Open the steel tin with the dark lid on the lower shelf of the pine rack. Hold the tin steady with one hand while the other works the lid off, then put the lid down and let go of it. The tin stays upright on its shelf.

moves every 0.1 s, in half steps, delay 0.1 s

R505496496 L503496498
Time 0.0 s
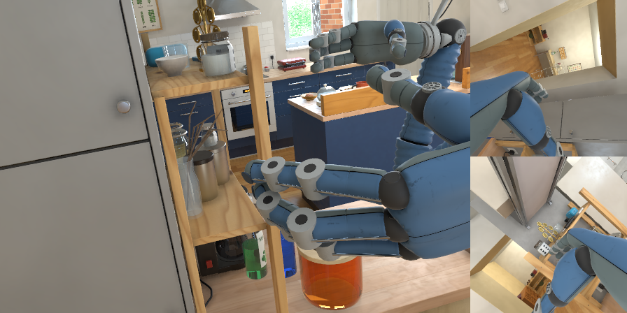C520 R565526482444509418417490555153t526483696i537667699m507668700r478668694e605627504 L523529355445486582580461546154t526517696i537333699m507332700r478331694e626469240

Ri499500500m500497500
Ri496500500m500469498r500484502
Ri493500499m501431477r500434490
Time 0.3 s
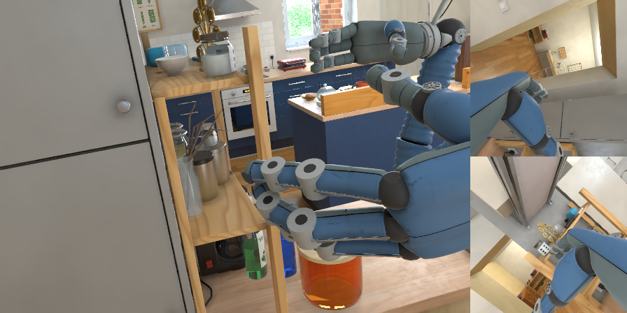C520 R565526482444509418417490555153t526483696i537667698m507667700r478668694e605627504 L523529355445486582580461546154t526517696i537333699m507332700r478331694e626469240

Ri492500499m503417440r502408454
Ri494501499m503443434r504425417
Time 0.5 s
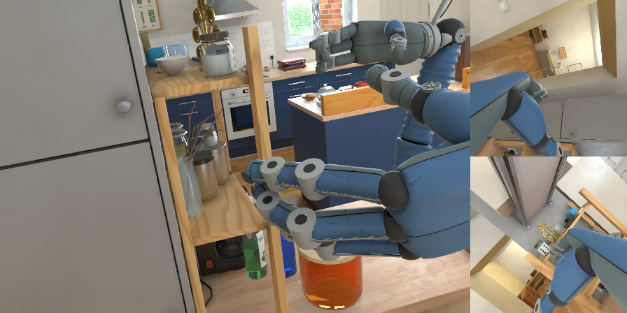C520 R565526482444509418417490555138t526483696i533666698m507627693r478638695e605627504 L523529355445486582580461546154t526517696i537333699m507332700r478331694e626469240

Rm502477456r504468430
Ri499500500
